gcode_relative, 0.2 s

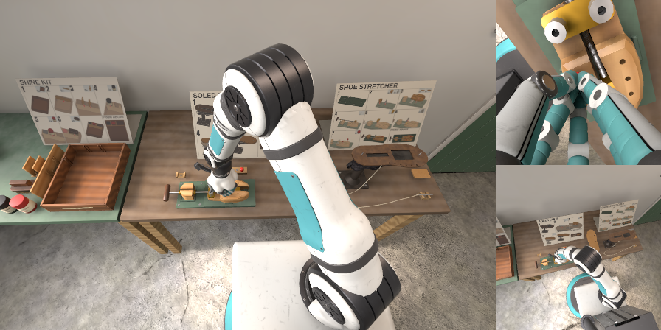R 426 262 82, 0 0 -100, 18 -98 0, 6, tips 0 -12 149, 8 -3 151, 5 8 151, -6 9 152, -7 -3 151. Base. Camera 11 186 917, 54 -2 -84, -3 -100 0

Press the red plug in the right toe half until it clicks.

G91 G1 X-0.2 Y0.0 Z-3.1 A0.0 B0.0 C0.0 S0.0
M100 (thumb) 0.0 1.0 0.4
M100 (index) -1.3 0.5 0.9
M100 (middle) -2.2 -1.0 0.0
M100 (ring) 1.2 -1.6 -0.1
M100 (little) 1.2 0.9 0.4
